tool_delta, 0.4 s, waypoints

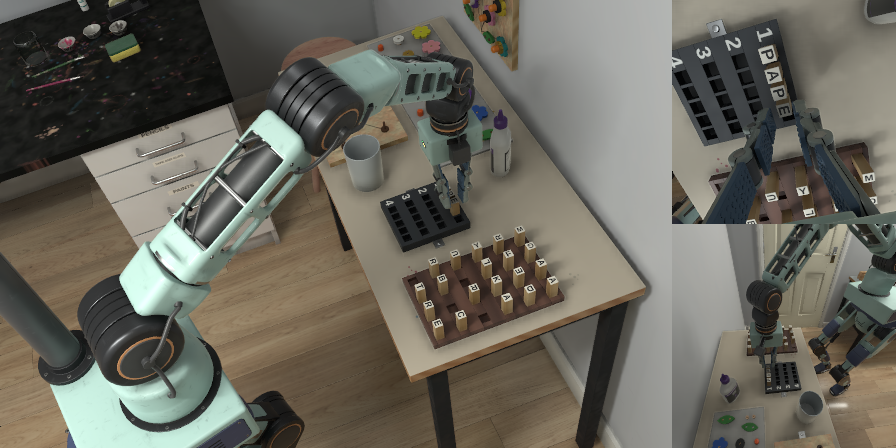R 40 1051 910, -1 100 -1, 95 1 30, 22. Base. Camera 1126, -13 76 63, 99 17 0

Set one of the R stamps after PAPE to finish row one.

R393415487500500500500 B500500500
